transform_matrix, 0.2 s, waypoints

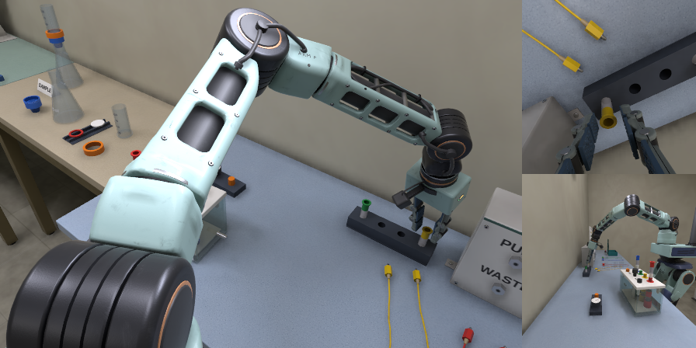R 650 -140 847, 29 -7 -96, 22 97 0, 34. Base. Camera -39 -191 1443, 64 46 -62, 60 -80 2
matrix: -0.931 0.223 0.288 0.650 0.213 0.975 -0.067 -0.140 -0.296 -0.001 -0.955 0.847; gripper: 0.034
base: 0.000 0.000 0.000

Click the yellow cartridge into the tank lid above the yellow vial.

matrix: -0.931 0.223 0.290 0.651 0.213 0.975 -0.068 -0.140 -0.298 -0.001 -0.955 0.840
